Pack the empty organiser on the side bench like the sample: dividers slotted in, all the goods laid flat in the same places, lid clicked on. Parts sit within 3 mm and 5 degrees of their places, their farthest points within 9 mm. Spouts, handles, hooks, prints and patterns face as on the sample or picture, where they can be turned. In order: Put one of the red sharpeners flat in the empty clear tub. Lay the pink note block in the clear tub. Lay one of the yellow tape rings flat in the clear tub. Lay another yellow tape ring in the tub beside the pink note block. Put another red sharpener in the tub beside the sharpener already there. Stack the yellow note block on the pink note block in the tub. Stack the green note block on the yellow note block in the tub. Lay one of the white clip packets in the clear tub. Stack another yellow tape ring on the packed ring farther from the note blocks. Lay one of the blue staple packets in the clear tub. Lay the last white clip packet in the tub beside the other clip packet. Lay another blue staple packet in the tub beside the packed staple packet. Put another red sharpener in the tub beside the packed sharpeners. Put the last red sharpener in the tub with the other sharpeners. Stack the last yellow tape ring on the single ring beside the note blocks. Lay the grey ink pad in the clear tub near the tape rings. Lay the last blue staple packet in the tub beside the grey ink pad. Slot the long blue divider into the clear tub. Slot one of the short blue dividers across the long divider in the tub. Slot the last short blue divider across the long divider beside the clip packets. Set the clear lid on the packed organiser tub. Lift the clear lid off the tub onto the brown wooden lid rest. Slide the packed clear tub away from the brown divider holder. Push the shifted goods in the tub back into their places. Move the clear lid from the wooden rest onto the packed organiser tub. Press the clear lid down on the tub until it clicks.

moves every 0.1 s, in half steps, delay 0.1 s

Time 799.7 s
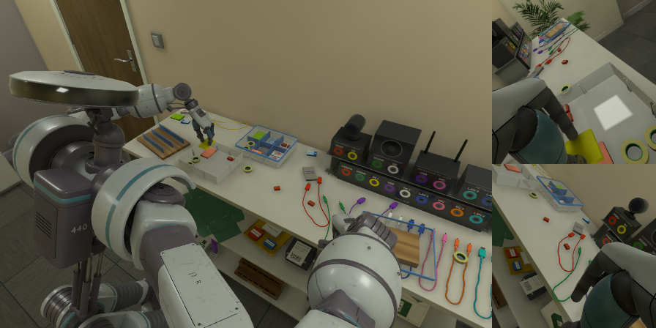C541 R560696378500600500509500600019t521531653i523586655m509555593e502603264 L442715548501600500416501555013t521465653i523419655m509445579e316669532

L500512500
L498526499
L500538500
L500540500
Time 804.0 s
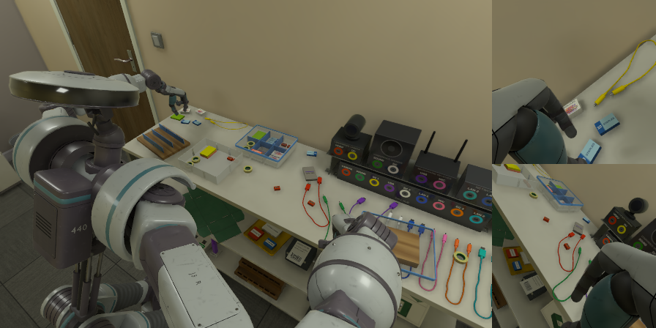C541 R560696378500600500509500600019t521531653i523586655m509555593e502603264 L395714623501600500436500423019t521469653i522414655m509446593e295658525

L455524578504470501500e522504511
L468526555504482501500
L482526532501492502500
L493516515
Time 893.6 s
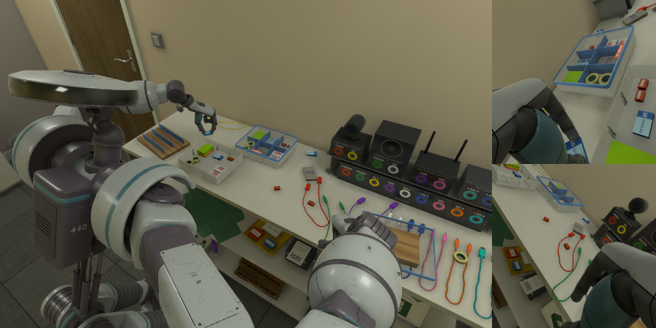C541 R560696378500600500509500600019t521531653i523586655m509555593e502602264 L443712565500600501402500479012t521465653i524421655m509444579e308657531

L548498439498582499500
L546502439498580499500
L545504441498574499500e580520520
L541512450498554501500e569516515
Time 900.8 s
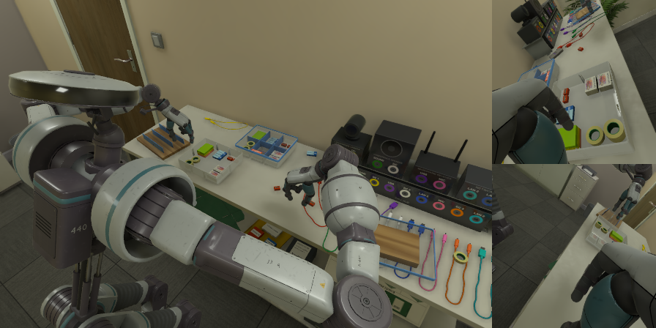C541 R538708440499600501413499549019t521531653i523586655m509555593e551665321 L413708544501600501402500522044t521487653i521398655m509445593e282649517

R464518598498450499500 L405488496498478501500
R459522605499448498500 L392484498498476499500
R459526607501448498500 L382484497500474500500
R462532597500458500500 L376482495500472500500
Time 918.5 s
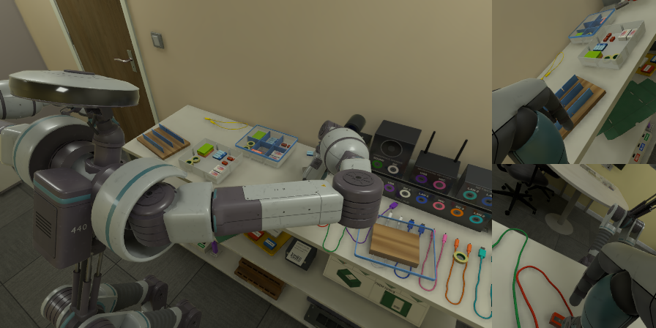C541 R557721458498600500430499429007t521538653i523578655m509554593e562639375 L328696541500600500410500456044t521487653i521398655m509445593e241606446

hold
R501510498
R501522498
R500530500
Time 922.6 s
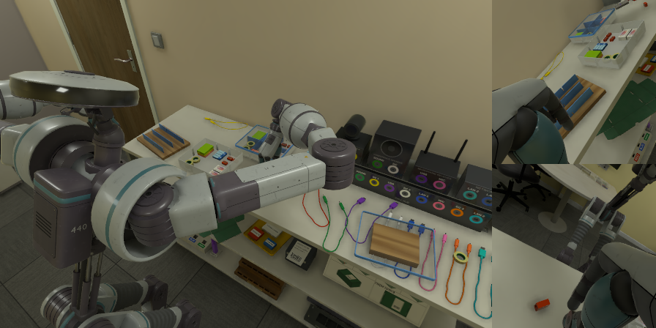C541 R517713486499600499434499425000t522545653i524570655m508554593e555637406 L328696541500600500410500456044t521487653i521398655m509445593e241606446

hold
R498500501497506497500t500499500i500502500
R496500501492514491500t500495500i500505500
R496502501484524485500t500492500i499508500
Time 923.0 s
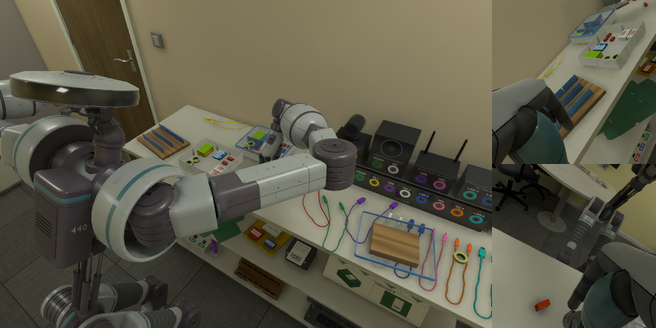C541 R517713486500600498432499426000t522545653i524571655m508554593e555637406 L328696541500600500410500456044t521487653i521398655m509445593e241606446

R493504502475536480500t500489500i499510500
R491504503467548477500t500489500i498511500e484492539
R490506505460554475500e481492542
R493510504458554479500e480502544
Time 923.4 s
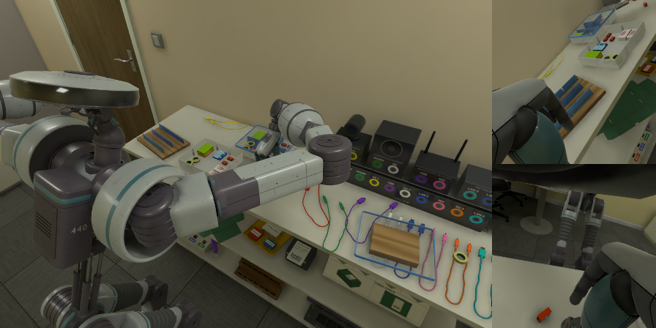C541 R516713486511597479416498446013t522534653i523582654m508554593e553636411 L328696541500600500410500456044t521487653i521398655m509445593e241606446

R495520503461550484500e483516535
R498528501468538490500e485526527
R494540498476526495500e488528519
R495540496488516498500e494524506
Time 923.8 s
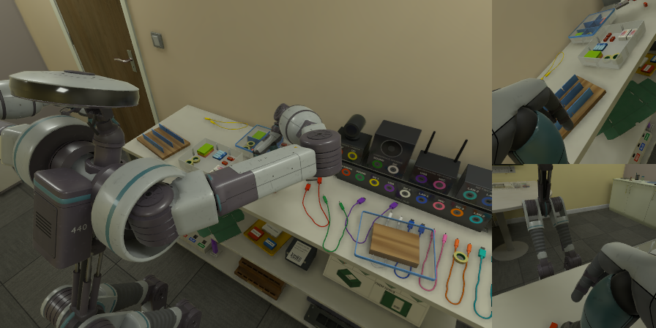C541 R514717485510585448402499480019t521531653i522586655m508554593e549639420 L328696541500600500410500456044t521487653i521398655m509445593e241606446

R497530497e498516501
R499518498500502500500
hold
hold
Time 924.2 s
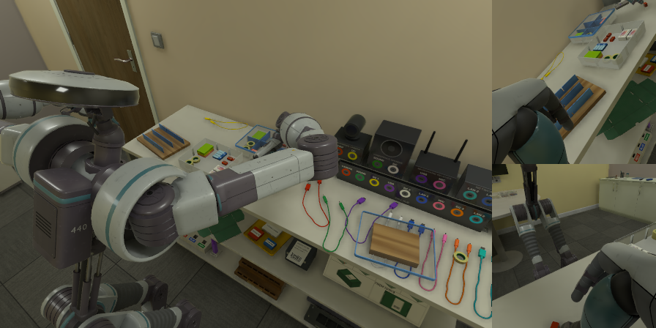C541 R514723484507582443401499487019t521530653i522586655m508554593e548643421 L328696541500600500410500456044t521487653i521398655m509445593e241606446

hold
hold
R503500497
R507502492
R515504484
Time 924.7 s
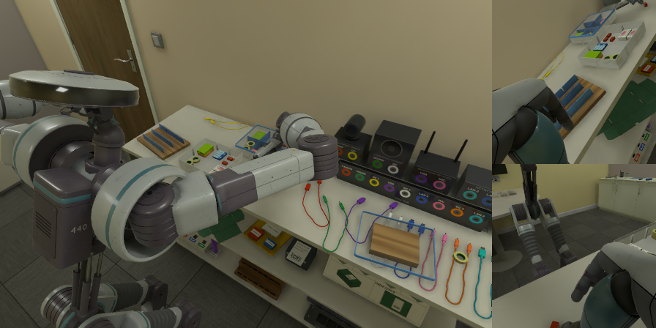C541 R514723484507582443401499487019t521530653i522586655m508554593e548643420 L328696541500600500410500456044t521487653i521398655m509445593e241606446

R522506477
R522514477
R516522482
R509530490e500508500
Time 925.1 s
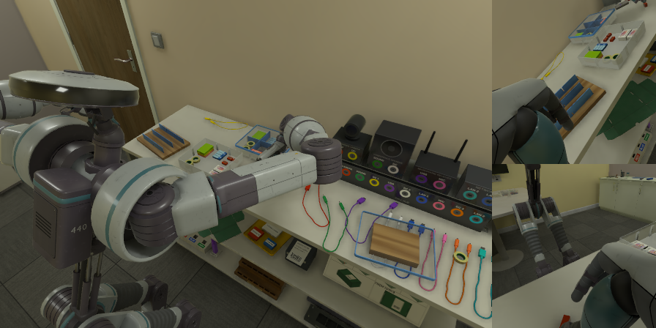C541 R518725480507582443401499487019t521530653i522586655m508554593e550644416 L328696541500600500410500456044t521487653i521398655m509445593e241606446

R503532497
R499526502
R498516499
R500506500
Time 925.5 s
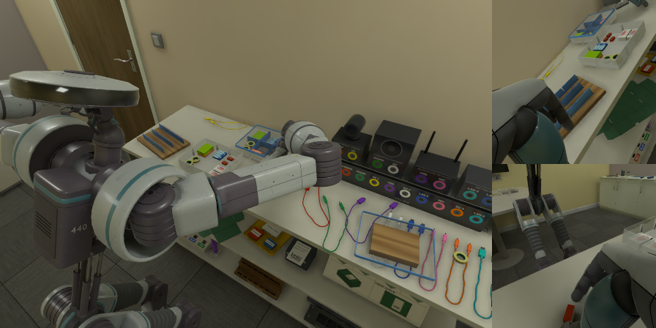C541 R519731479507582443401499487019t521530653i522586655m508554593e550646417 L328696541500600500410500456044t521487653i521398655m509445593e241606446

hold
hold
Rt500503500i500499500
Rt500506500i501496500
Ri501492500
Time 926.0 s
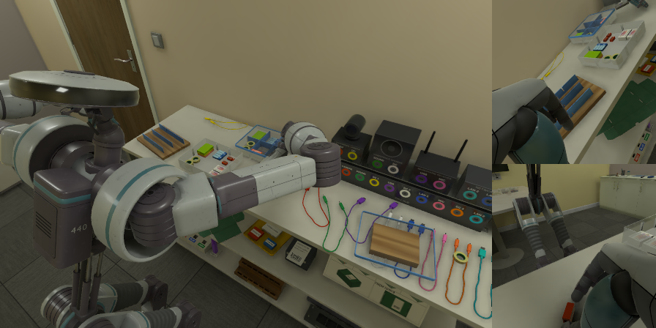C541 R519732479507582443401499487017t522532653i523585655m508554593e549647417 L328696541500600500410500456044t521487653i521398655m509445593e241606446

Rt500505500i501491500
Rt500504500i500496500
Rt500501500i499500500
Rt500503499i500498499m500500497
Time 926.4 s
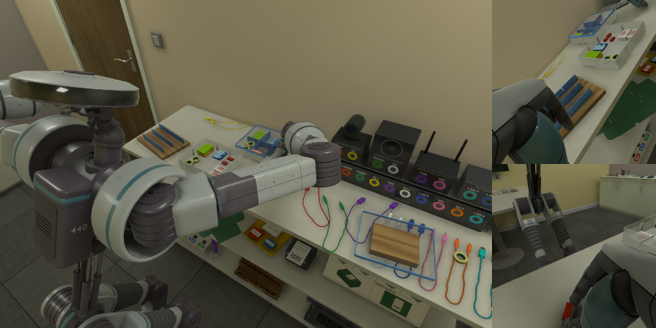C541 R519732479507582443401499487010t522536654i523579655m508554593e549646417 L328696541500600500410500456044t521487653i521398655m509445593e241606446

Rm501500496
Rt500504499i501495499
Rm500500496
hold
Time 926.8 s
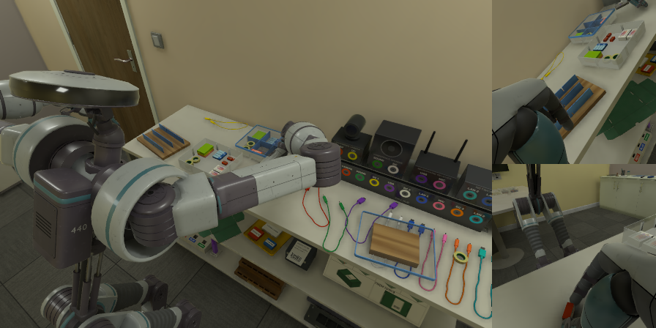C541 R519732479507582443401499487010t522536653i523579655m509554589e549646417 L328696541500600500410500456044t521487653i521398655m509445593e241606446

Ri500497499m500500497
R500496500
R500490500
R500474500502498501500
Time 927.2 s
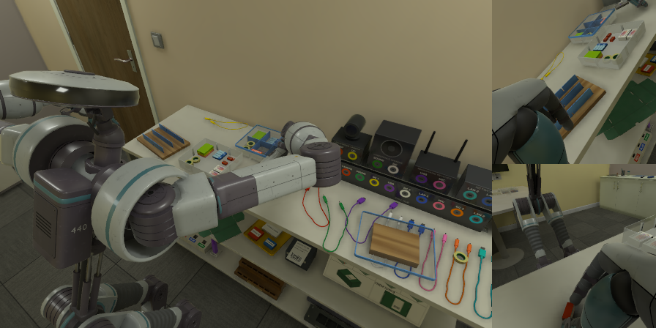C541 R519731479507582443401499487010t522536653i523579655m509554586e549646417 L328696541500600500410500456044t521487653i521398655m509445593e241606446

R498456499506498500500
R499436498514500502500e519458464
R499426496520502504500e525452453
R496432493528502504500e528460435
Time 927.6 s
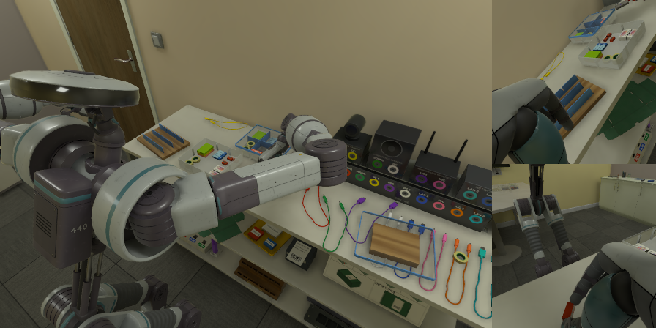C541 R519721479506586449401499486010t521536653i523579655m509554586e552641413 L328696541500600500410500456044t521487653i521398655m509445593e241606446

R493448488536500505500e530474421
R491464487546500506500e531482405
R487484481554500508500e531498386
R485492481558500509500e527510372
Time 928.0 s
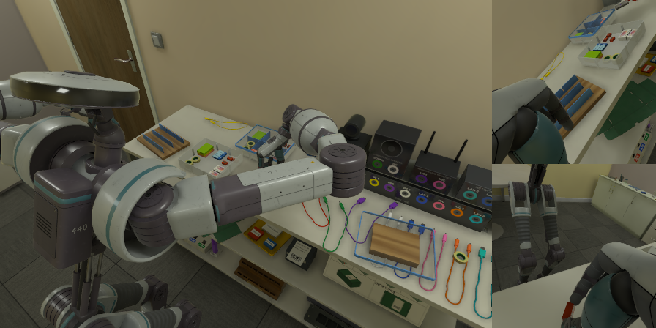C541 R516711478504597476401500486010t521536653i523579655m509554586e558634396 L328697541500600500410500456044t521487653i521398655m509445593e241607446

R484498478560500510500e520518372
R484502478562500511500e513524364
R483504480564500511500e504530363
R483502480564500511500e496528369
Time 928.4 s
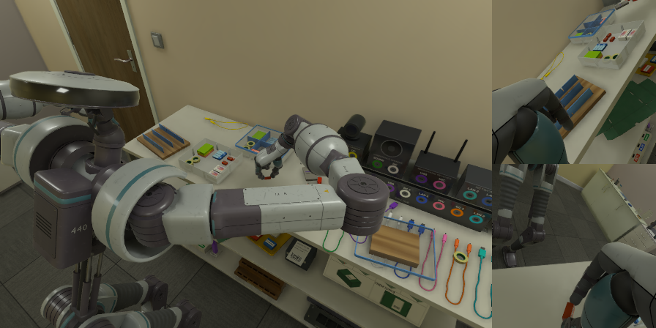C541 R512711475497598521401500486010t521536653i523579655m509554586e563637369 L328696541500600500410500456044t521487653i521398655m509445593e241607446

R482510478562500509500e490530376
R483508480562500509500
R483512480560500510500
R484520483552500508500
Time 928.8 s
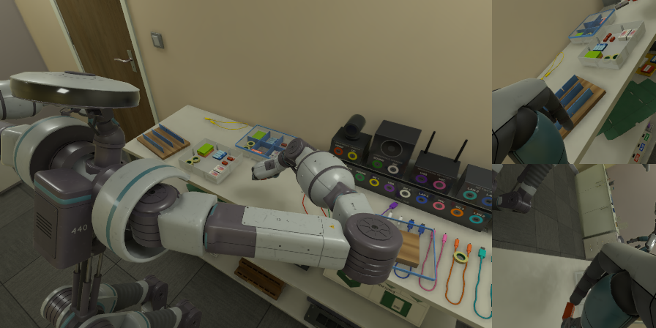C541 R508711473492579561401500486010t521536653i523579655m509554586e561643343 L328696541500600500410500456044t521487653i521398655m509445593e241607446

R483534486542500507500
R481548488528500504500
R480560490516500503500
R484564491508500500500e496522499
